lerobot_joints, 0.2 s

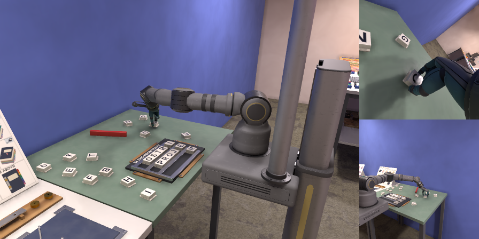R joints -18 89 -76 58 52 53 54, 607 -224 25, 0 -1 -100, 17 -99 1, 18, tips 13 17 104, 13 60 105, 6 36 61. Torso joints 550. Base. Camera -130 993 587, 41 -84 -35, -89 -45 3
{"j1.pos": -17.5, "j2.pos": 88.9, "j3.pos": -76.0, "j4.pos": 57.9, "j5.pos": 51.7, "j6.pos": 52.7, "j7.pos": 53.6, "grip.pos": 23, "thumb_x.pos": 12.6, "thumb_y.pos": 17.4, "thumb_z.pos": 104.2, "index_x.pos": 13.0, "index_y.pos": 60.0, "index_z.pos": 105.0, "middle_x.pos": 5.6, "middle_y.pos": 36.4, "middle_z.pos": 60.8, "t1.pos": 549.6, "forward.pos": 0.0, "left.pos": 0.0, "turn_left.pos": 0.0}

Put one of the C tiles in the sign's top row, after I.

{"j1.pos": -24.1, "j2.pos": 86.2, "j3.pos": -78.0, "j4.pos": 67.9, "j5.pos": 53.7, "j6.pos": 53.1, "j7.pos": 50.1, "grip.pos": 4, "thumb_x.pos": 14.6, "thumb_y.pos": 41.4, "thumb_z.pos": 97.1, "index_x.pos": 16.0, "index_y.pos": 36.0, "index_z.pos": 97.0, "middle_x.pos": 5.6, "middle_y.pos": 36.4, "middle_z.pos": 57.8, "t1.pos": 549.9, "forward.pos": -0.1, "left.pos": 0.0, "turn_left.pos": 0.0}
